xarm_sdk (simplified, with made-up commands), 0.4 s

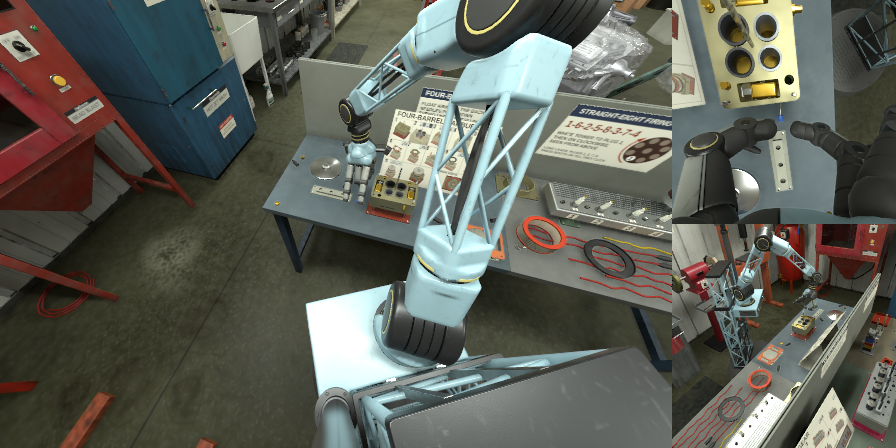R 594 -66 970, -20 -18 -96, -77 63 4, 15, tips 0 -21 158, 30 125 156, 0 18 160, -30 124 158. Base. Camera 9 188 1614, 54 -12 -83, -22 -98 0
arm.set_servo_cartesian([593.9, -65.8, 969.9, 177.6, -15.1, -128.8])
arm.set_gripper_position(86)
arm.move_thumb(0.0, -21.0, 157.8)
arm.move_index(30.3, 125.3, 156.3)
arm.move_middle(0.0, 17.8, 160.1)
arm.move_ring(-30.3, 123.8, 157.9)
base.move(0.0, 0.0, 0.0)

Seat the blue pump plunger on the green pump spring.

arm.set_servo_cartesian([594.2, -65.5, 921.2, 177.6, -15.8, -120.9])
arm.set_gripper_position(85)
arm.move_thumb(0.0, -21.0, 158.5)
arm.move_index(30.3, 123.9, 156.7)
arm.move_middle(0.0, 18.3, 160.5)
arm.move_ring(-30.3, 124.8, 157.3)
base.move(0.2, 0.0, 0.0)
